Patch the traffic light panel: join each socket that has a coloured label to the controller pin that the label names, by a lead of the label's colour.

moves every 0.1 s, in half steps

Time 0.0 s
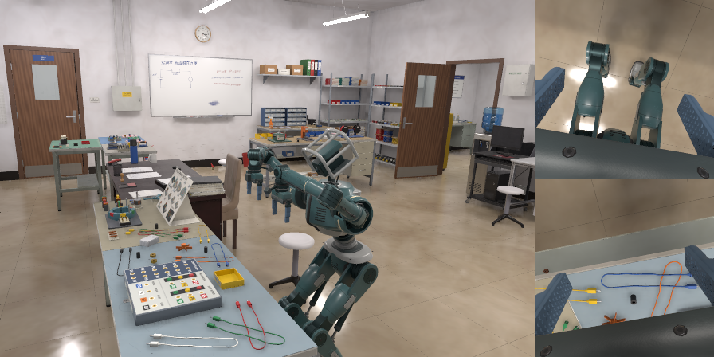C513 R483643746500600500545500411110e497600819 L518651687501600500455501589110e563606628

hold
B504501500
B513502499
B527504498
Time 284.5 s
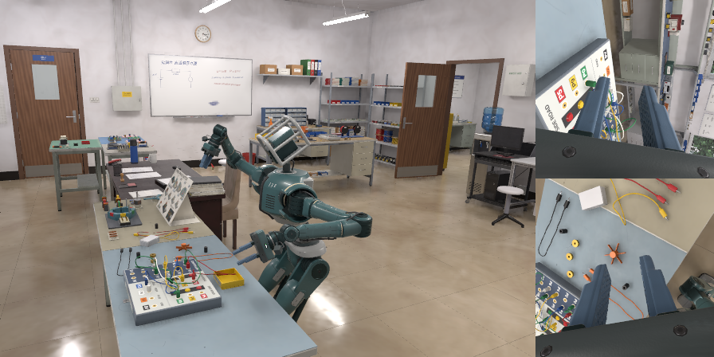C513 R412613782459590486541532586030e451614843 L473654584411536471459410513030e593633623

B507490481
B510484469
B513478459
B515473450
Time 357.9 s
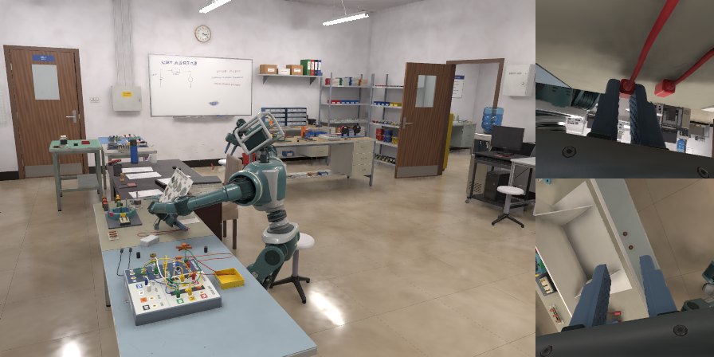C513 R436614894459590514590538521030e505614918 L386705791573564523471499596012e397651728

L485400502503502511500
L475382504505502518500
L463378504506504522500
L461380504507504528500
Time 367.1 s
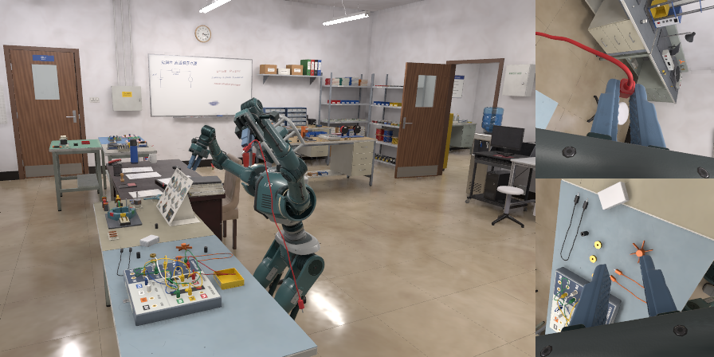C513 R399613770461590481549538579030e431614836 L484548547498548412450424460012e525579623

hold
hold
hold
hold
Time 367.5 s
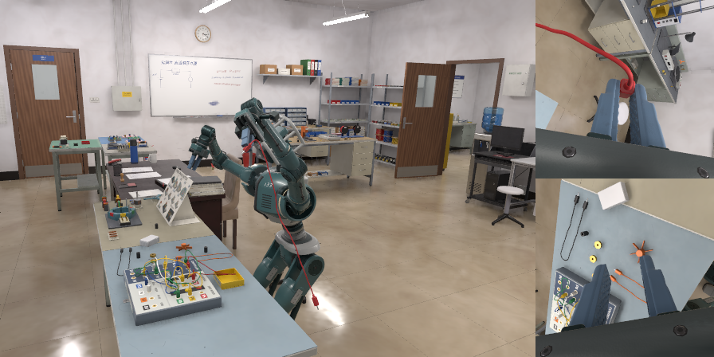C513 R399613770461590481549538579030e431614836 L484548547498548412450424460012e525579623

hold
hold
hold
hold
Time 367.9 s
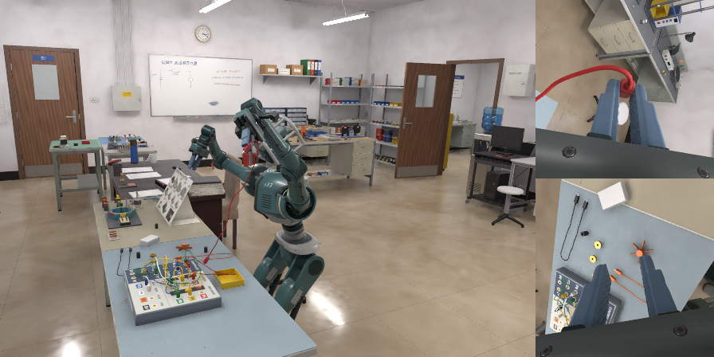C513 R399613770461590481549538579030e431614836 L484548547498548412450424460012e525579623

hold
hold
hold
hold
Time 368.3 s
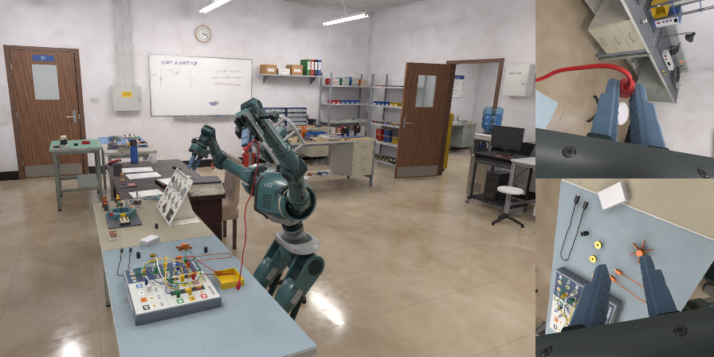C513 R399613770461590481549538579030e431614836 L484548547498548412450424460012e525579623

hold
hold
hold
hold
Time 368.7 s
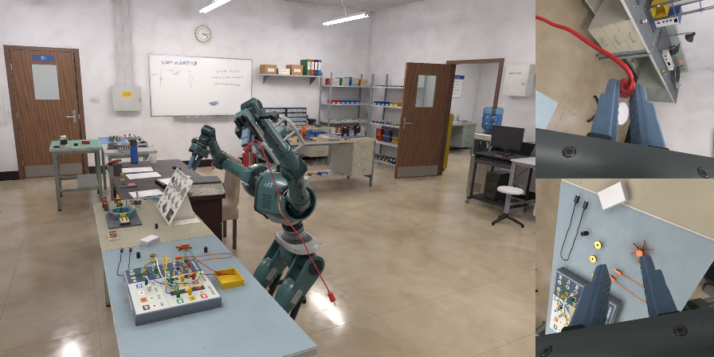C513 R399613770461590481549538579030e431614836 L484548547498548412450424460012e525579623

hold
hold
hold
hold
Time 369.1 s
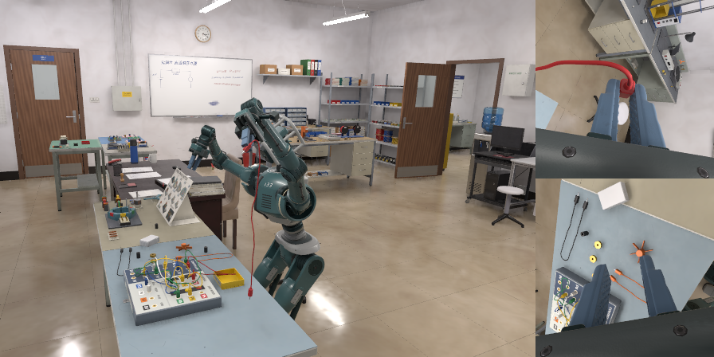C513 R399613770461590481549538579030e431614836 L484548547498548412450424460012e525579623

hold
hold
hold
hold
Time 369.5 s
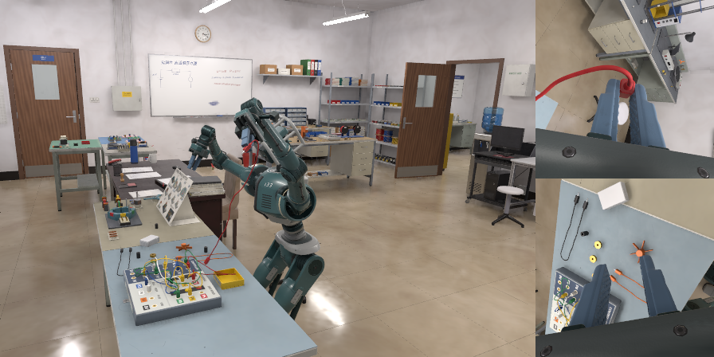C513 R399613770461590481549538579030e431614836 L484548547498548412450424460012e525579623

L487516491500502497500
L475536480498502496500
L468564473497504492500
L472588474497508486500
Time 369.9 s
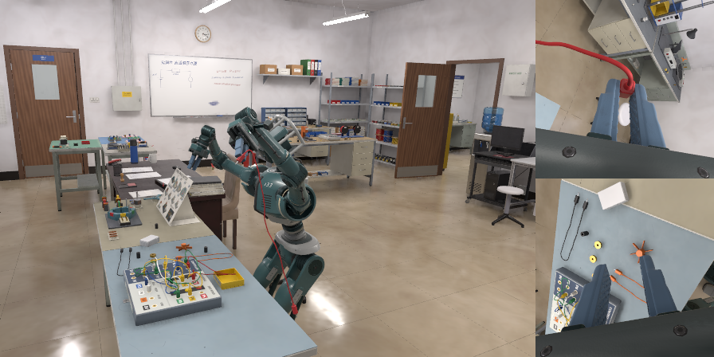C513 R399614770461590481549538579030e431614836 L479557543498547412445425462012e526583619

L481602482497510483500
L487610491495512482500
L487612502495514479500
L485608516496516477500
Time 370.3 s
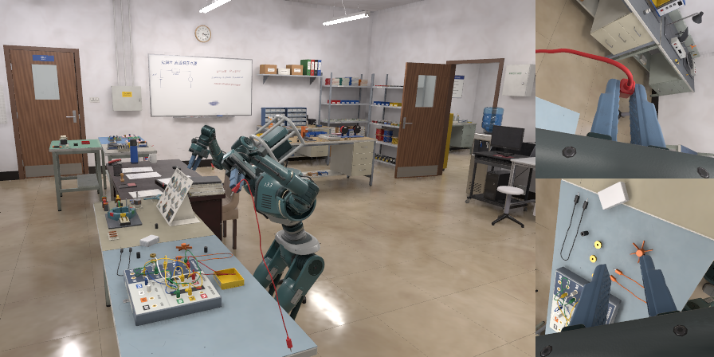C513 R399613770461590481549538579030e431614836 L476581542496544410432433471012e536597610

L473600538499516475500
L463590558499518475500
L455576575500522473500
L452566584502524472500
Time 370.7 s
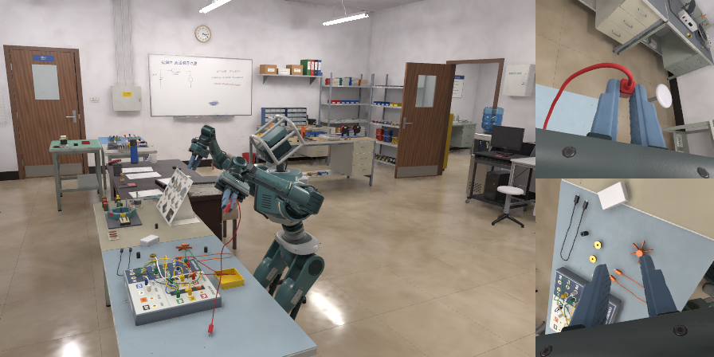C513 R399613770461590481549538579030e431614836 L468599555491544411416448483012e541605607

L451568585502524472500e492498500
L451576583505524472500
L456582574508526474500
L459590568509526473500
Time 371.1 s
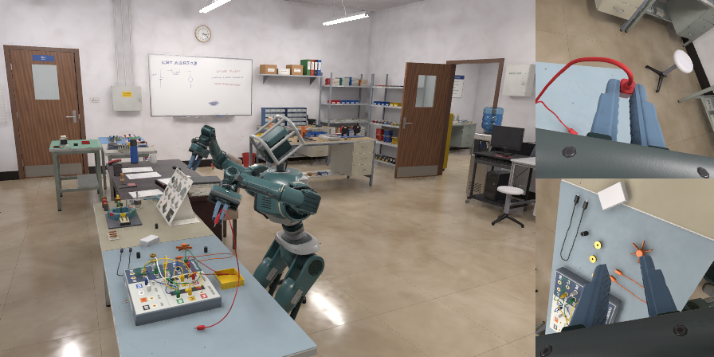C513 R399614770461590481549538579030e430614836 L458616572484550415406466498012e539606607

L464596562510526474500
L465598558512526476500
L467602554513526477500
L468606555515524475500
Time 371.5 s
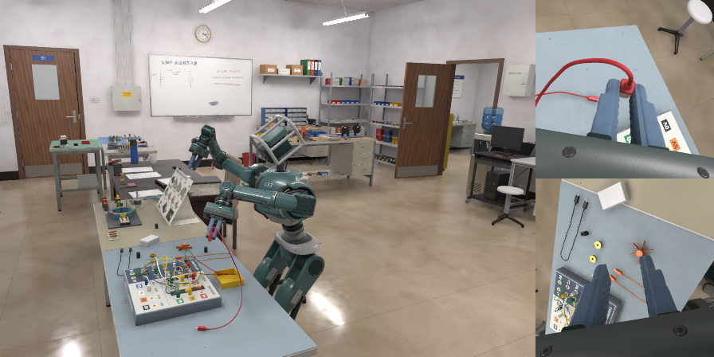C513 R399613770461590481549538579030e430614836 L451638585479560423402484514012e535609606

L468606555515522478500e467508500
L468604558516520480500
L468602558515520481500
L468604558515518484500
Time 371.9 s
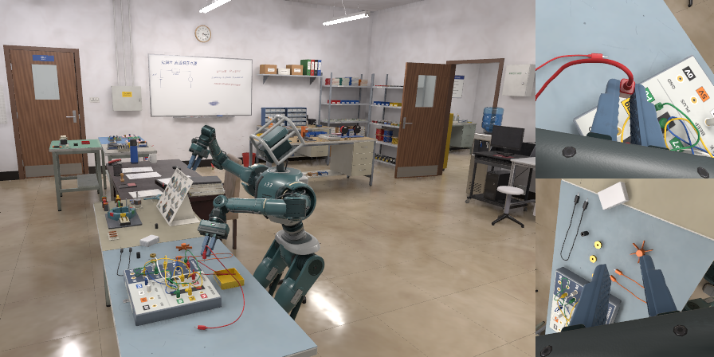C513 R399613770461590481549538579030e431614836 L444660597478571433404496527012e526612606

L472608551512514487500
L479612540510510490500
L487604526507506495500
L493592513e476528502
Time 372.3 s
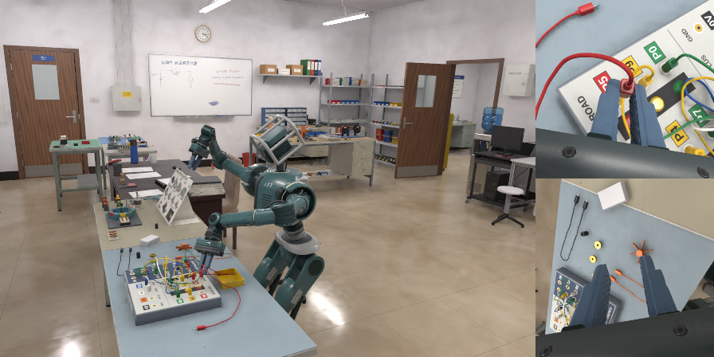C513 R399614770461590481549538579030e431614836 L440683604479577439406500533012e517618607

L497568503
L500544500
L500520500
hold
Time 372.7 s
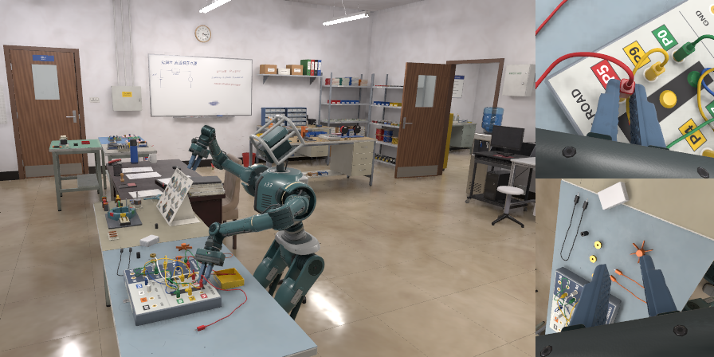C513 R399613770461590481549538579030e431614836 L440691605479577439406500533012e514622607

hold
hold
hold
hold
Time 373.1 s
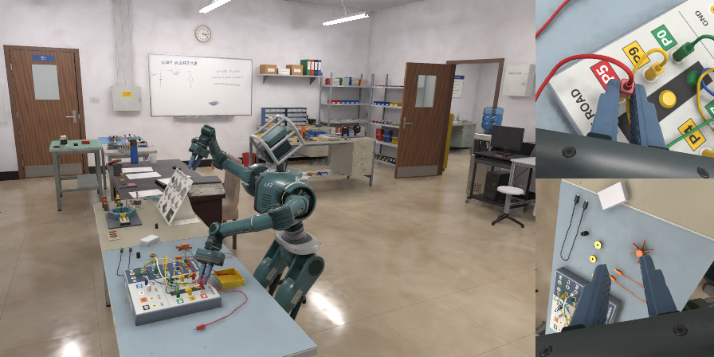C513 R399613770461590481549538579030e431614836 L440691605479577439406500533012e514622607

hold
hold
hold
L520500496
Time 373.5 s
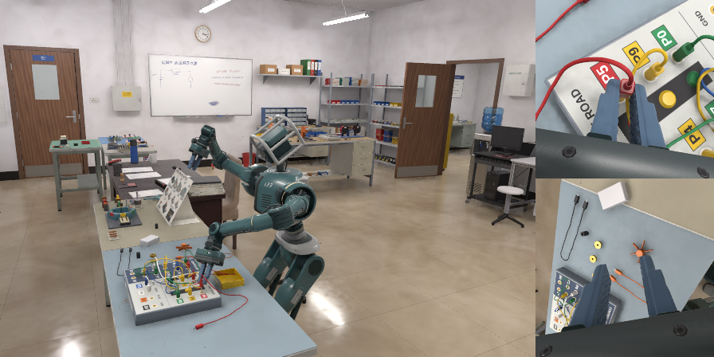C513 R399613770461590481549538579030e431614836 L440691605478577439406500533012e514622607

L538500492
L543504488
L536510490
L521512495499500499500
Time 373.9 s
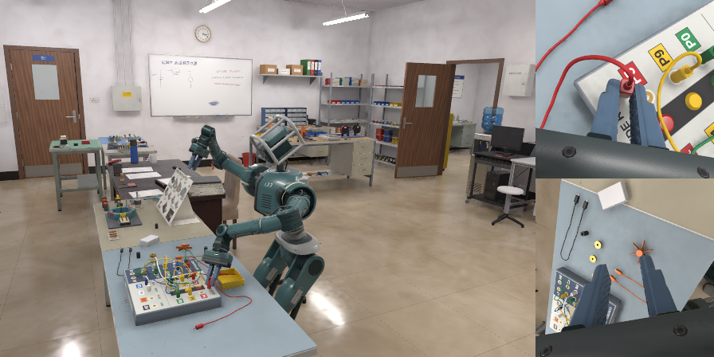C513 R399613770461590481549538579030e431614836 L448692603478577439406500533012e522622605

L506510500
L489506503
L473502505
L466500507
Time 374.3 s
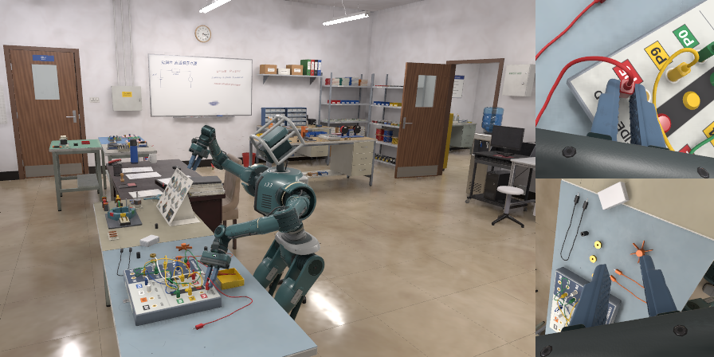C513 R399613770461590481549538579030e431614836 L445693603479576439406500533012e520623605

L468500508
L475500507
L482500505
hold
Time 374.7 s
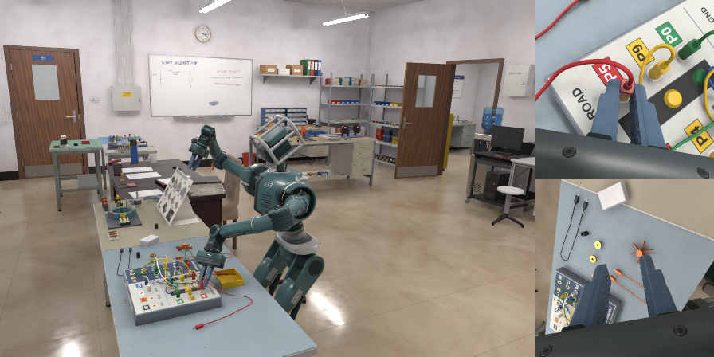C513 R399613770461590481549538579030e431614836 L440693604479576439406500533012e514623607

hold
hold
L499500499
hold
L499504499
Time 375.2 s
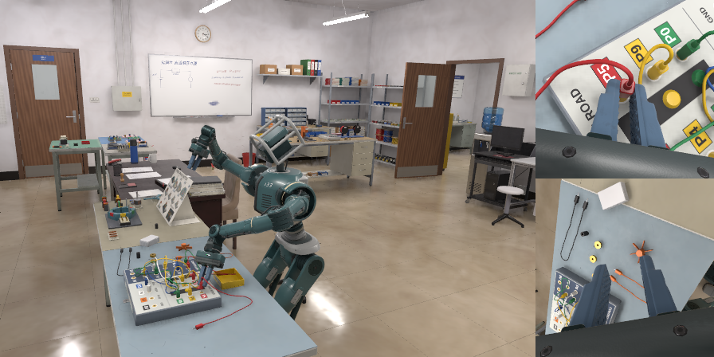C513 R399613770461590481549538579030e431614836 L440693604479576439406500533012e514623607

L500508500
L500510500
L500512500
L499512499
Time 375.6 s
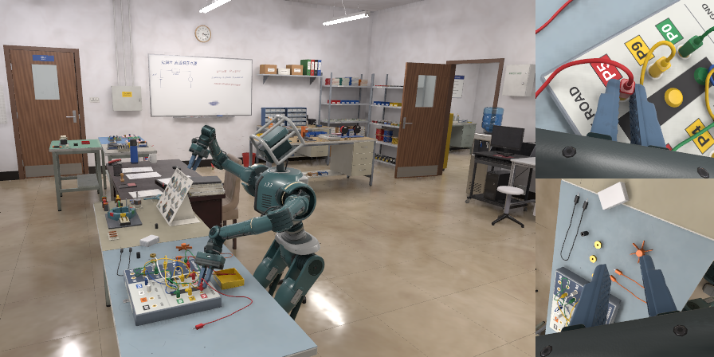C513 R399613770461590481549538579030e431614836 L440695605479576439406500533012e513624607

hold
hold
L500512497
L501518499
L501520499
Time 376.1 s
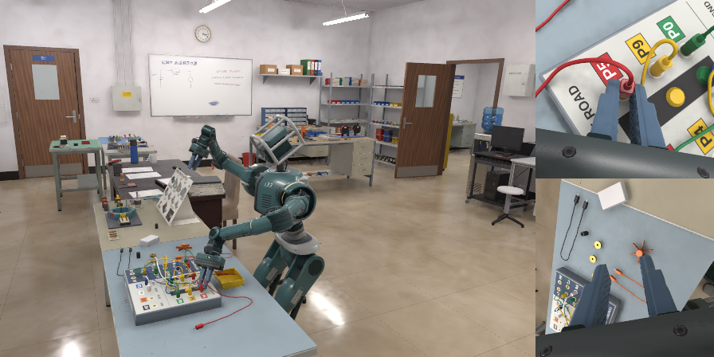C513 R399613770461590481549538579030e431614836 L440696605479576439406500533012e513624607

L501522499
L501526499
L501526499
L503524497
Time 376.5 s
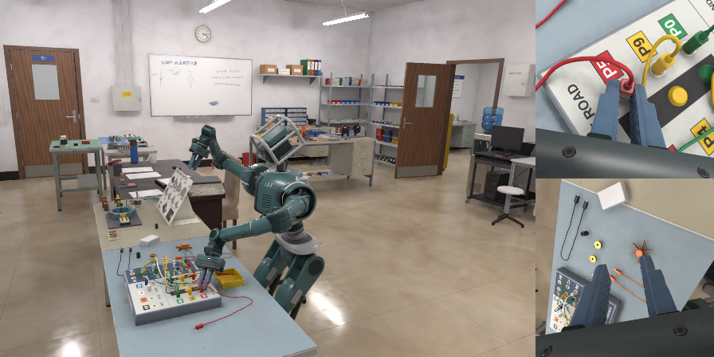C513 R399613770461590481549538578030e431614836 L440697605478575438406500533012e512625607

hold
hold
L501516499
L500506497
L500500497
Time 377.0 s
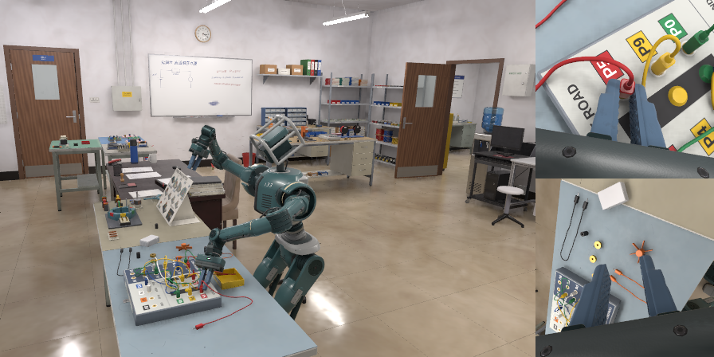C513 R399614770461590481549538579030e431614836 L440697605479576439406500533012e513625607

L500496497
L499494499
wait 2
L500500500500500500500
hold
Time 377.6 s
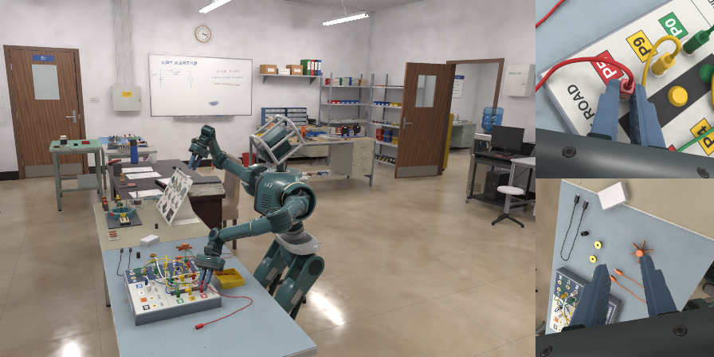C513 R399613770461590481549538579030e430614836 L440697605479577440406500533012e513625607

hold
hold
L500500500500500500510
L500500500500500500509
hold
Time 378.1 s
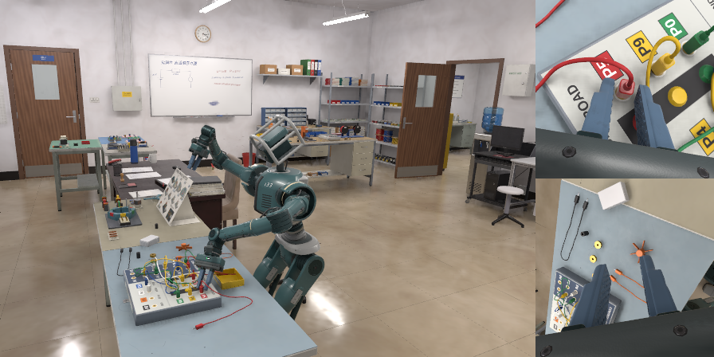C513 R399613770461590481549538579030e430614836 L440697604479577440406500533021e513625607

hold
L503494506
L508474515497500500500
L509450519499498504509
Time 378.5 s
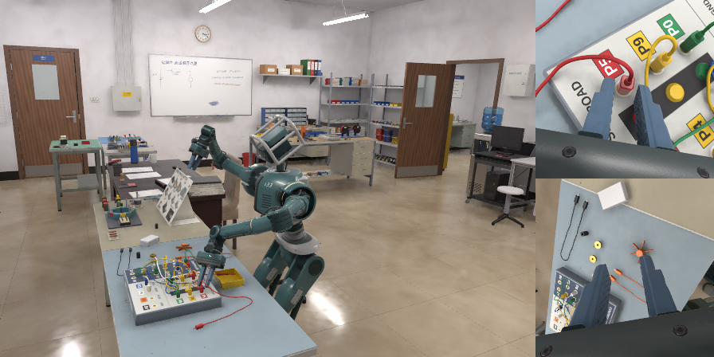C513 R399613770461590481549538579030e431614836 L441693606479576439406500533021e513624607

L510428512506492511500
L510420495512482519500
L506434479520472532500
L504454466524464539500
